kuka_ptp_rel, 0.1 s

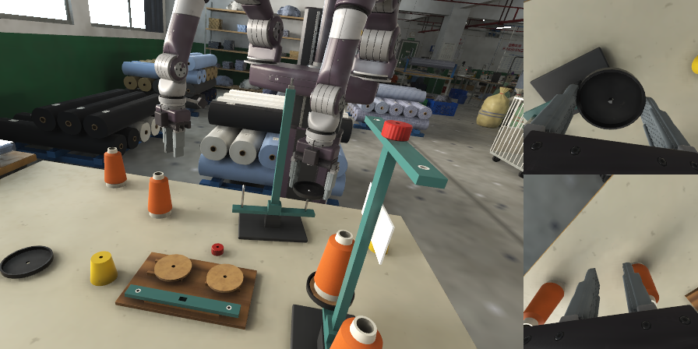R joints 12 45 30 83 1 22 5, 463 -271 151, 0 1 -100, 30 95 1, 34. L joints -10 44 34 89 0 13 0, 428 126 132, 0 0 -100, 17 98 0, 85. Torso joints 832. Base. Camera 1098 233 460, -85 -31 -42, -38 92 10

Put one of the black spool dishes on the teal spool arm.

R: PTP_REL {A1 -0.60, A2 3.31, A3 -2.96, A4 -2.98, A5 -0.52, A6 2.56, A7 -0.62}
R: GRIP(73.6)
L: PTP_REL {A1 0.06, A2 1.84, A3 0.58, A4 -1.73, A5 -0.02, A6 -0.69, A7 -0.04}
L: GRIP(74.9)
SET_torso({t1 2.6})
